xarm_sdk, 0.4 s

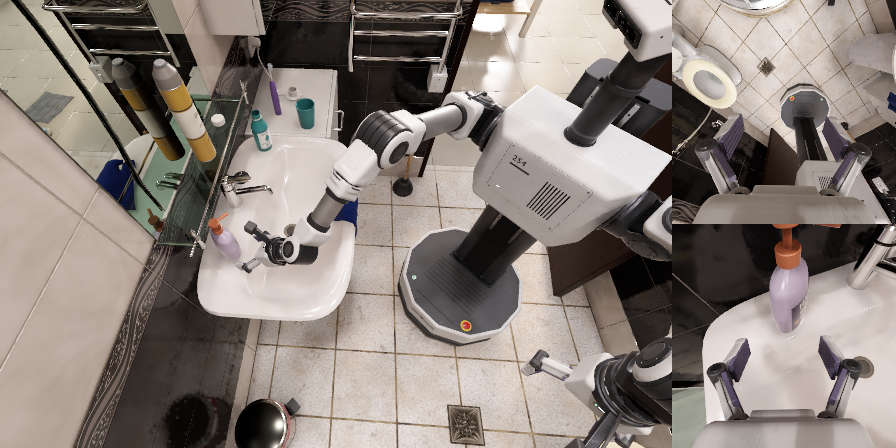R 753 -418 76, 38 -70 -60, -89 -45 -5, 86. L 564 249 352, 0 0 -100, 0 -100 0, 96. Camera 824 58 904, -33 -39 -86, -75 66 -2
right.set_servo_cartesian([753.1, -417.8, 76.4, -175.7, -52.9, -67.0])
right.set_gripper_position(758)
left.set_servo_cartesian([564.0, 248.7, 351.7, -179.9, 0.1, 0.0])
left.set_gripper_position(850)

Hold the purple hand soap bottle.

right.set_servo_cartesian([748.8, -406.6, 42.2, -179.8, -53.1, -72.4])
left.set_servo_cartesian([563.1, 248.7, 352.2, -180.0, 0.1, 0.0])
